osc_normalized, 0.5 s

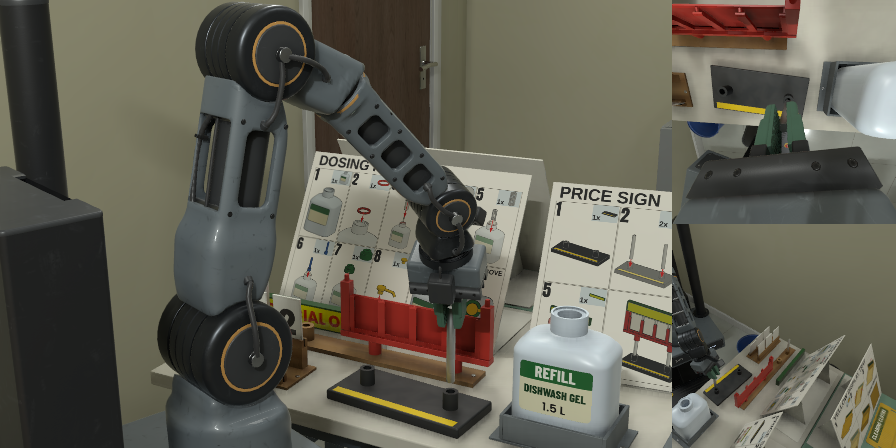R 439 34 157, 30 20 -93, 55 -84 0, 11. Camera -455 -869 663, 59 76 -29, 79 -62 -2

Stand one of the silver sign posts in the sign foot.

[-0.010, -0.006, -0.062, 0.020, -0.023, -0.001, 1.00]
